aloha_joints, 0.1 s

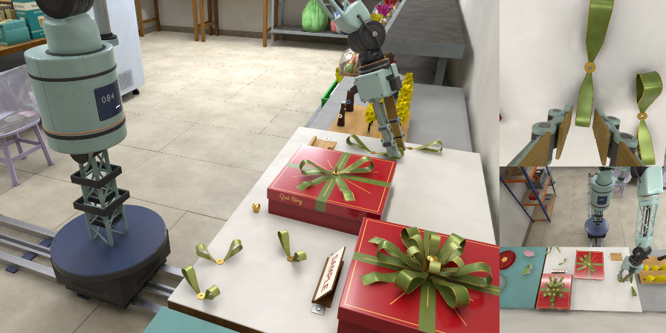R joints -10 66 72 -31 23 55, 1111 116 45, 39 -14 -91, 32 95 0, 35. Torso joints 227. Base. Camera 1130 -1101 600, -33 81 -48, 93 38 -1
[-0.169, 1.161, 1.251, -0.542, 0.399, 0.965, 0.20, 0.227, 0.000, 0.000, 0.000]

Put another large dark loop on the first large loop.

[-0.166, 1.168, 1.251, -0.550, 0.380, 0.965, 0.20, 0.227, 0.000, 0.000, 0.000]
